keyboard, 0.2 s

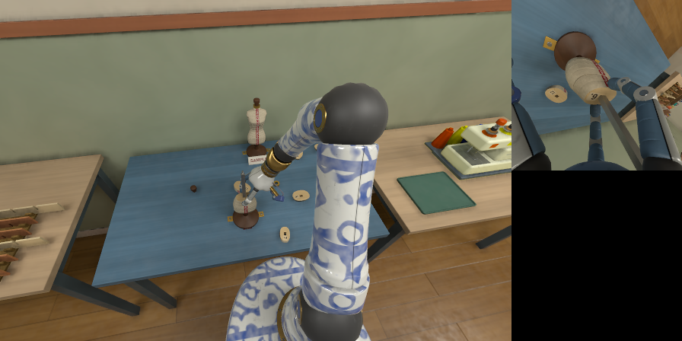R -31 654 443, -49 87 -7, -85 -49 -18, 96, tips 0 -111 127, 26 12 149, -25 12 148. Base. Camera 802, 0 76 66, 100 0 0

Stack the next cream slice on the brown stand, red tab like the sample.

> z15 index 12 5 2 middle -12 5 2
